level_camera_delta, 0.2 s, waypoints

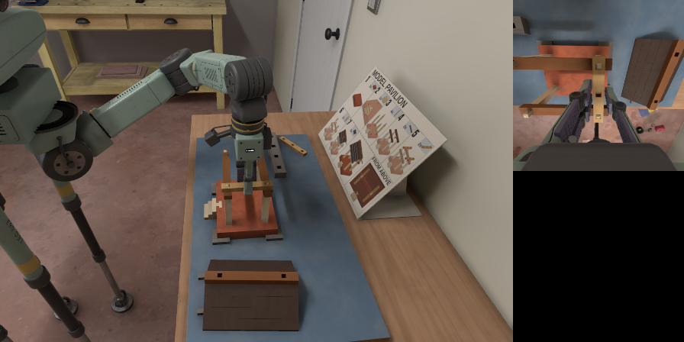R -3 488 534, 1 100 -1, 12 -1 -99, 22. Base. Camera 670, 2 65 76, 100 -3 0

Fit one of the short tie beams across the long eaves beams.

R500498500500500500507 B500500500
